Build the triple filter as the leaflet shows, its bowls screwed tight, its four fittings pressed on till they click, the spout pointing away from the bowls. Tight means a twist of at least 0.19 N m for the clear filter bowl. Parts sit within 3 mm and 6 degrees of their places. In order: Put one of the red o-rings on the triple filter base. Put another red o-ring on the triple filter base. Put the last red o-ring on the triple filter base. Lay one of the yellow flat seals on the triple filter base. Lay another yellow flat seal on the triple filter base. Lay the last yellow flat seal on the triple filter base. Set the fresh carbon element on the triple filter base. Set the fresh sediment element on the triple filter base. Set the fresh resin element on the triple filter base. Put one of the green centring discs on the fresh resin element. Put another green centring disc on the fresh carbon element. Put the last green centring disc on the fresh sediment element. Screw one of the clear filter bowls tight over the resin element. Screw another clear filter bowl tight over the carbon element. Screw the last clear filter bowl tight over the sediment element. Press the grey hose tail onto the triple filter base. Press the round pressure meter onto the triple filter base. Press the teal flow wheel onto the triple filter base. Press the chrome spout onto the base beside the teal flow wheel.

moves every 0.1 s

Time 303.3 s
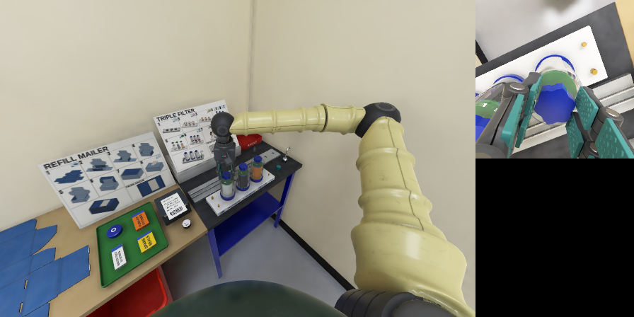C539 R486618372500600500401500514038e605553363 E484539

R499500500500549500500
R499500500500550500500
R499500500500549500500e500495499
R499500500500549500500
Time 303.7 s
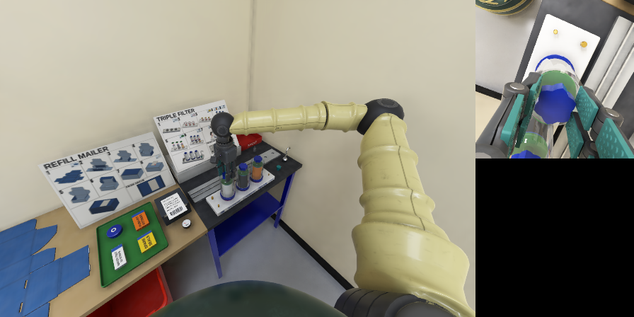C539 R486618372500600500438500579038e605550362 E484539

R499500500500550500500e498497500
R499500500500550500500
R499500500500549500500
R499500500500549500500
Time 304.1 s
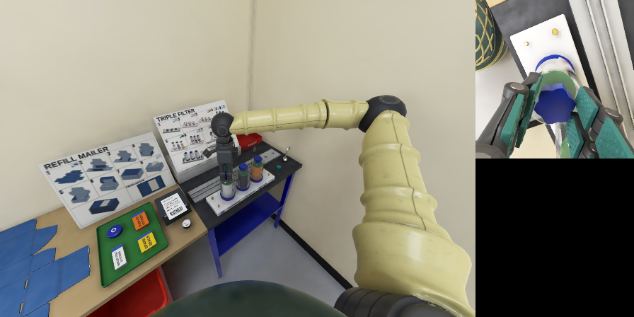C539 R486619372500600500509500600038e605548362 E484539

R499500500500549500500e499495499
R499500500500549500500
R499500500500549500500
R499500500500549500500e498494499
